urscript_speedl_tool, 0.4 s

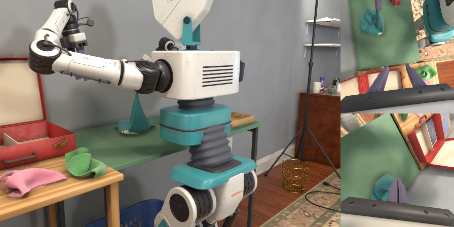R -157 185 1440, -54 84 -7, -84 -53 12, 1. L -348 99 1189, 15 98 14, 68 0 -74, 61. Base. Camera 421, 0 20 98, 100 0 0

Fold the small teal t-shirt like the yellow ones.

speedl(in_tool([0.072, -0.076, 0.075, 0.18, 0.06, 0.10]), a=5) # right
rq_move(255) # right
speedl(in_tool([-0.003, -0.007, 0.007, 0.02, 0.01, 0.00]), a=5) # left
rq_move(134) # left
set_base([0.000, 0.000, 0.000])
